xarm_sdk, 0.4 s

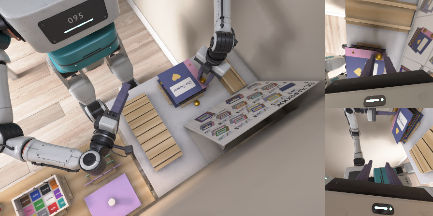R 371 17 213, -62 76 -18, -1 -24 -97, 50. L 449 346 72, 0 0 -100, 97 23 0, 32. Base. Camera 664 -62 859, -25 22 -94, 57 82 4
right.set_servo_cartesian([371.3, 16.6, 213.2, -100.6, 9.2, 37.7])
right.set_gripper_position(332)
left.set_servo_cartesian([448.7, 346.1, 71.7, -179.8, 0.0, 103.5])
left.set_gripper_position(211)
base.move(0.0, 0.0, 0.0)

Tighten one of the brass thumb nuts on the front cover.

right.set_servo_cartesian([371.2, 16.7, 213.6, -100.6, 9.1, 37.7])
left.set_servo_cartesian([448.9, 345.9, 71.7, -179.7, -0.1, 124.1])
left.set_gripper_position(78)
base.move(0.1, 0.0, 0.0)
